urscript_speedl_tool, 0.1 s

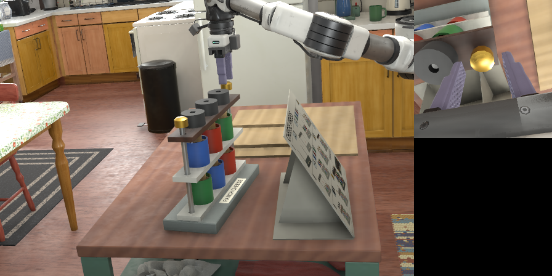R 16 351 1567, 0 100 0, 31 0 95, 48. Base. Camera 1501, -3 31 95, 99 10 0

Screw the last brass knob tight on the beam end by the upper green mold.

speedl(in_tool([-0.038, -0.006, -0.101, 0.00, 0.00, -0.91]), a=5)
rq_move(145)
set_base([0.000, 0.000, 0.00])
